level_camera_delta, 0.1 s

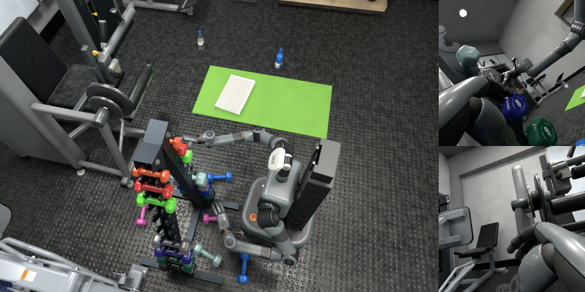R -326 1702 990, -67 37 -65, -71 -59 39, 53, tips 17 12 123, 27 81 125, 6 81 124, -13 41 66. L -63 1877 635, -30 62 72, 22 78 -59, 96, tips 17 13 122, 29 -106 123, 6 -107 125, -18 -107 121. Base. Camera 2234, -3 86 51, 100 4 0

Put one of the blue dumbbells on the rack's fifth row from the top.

R486526518496513488501t500500500i500500500m500500500r500500500 L500500500 B500500500
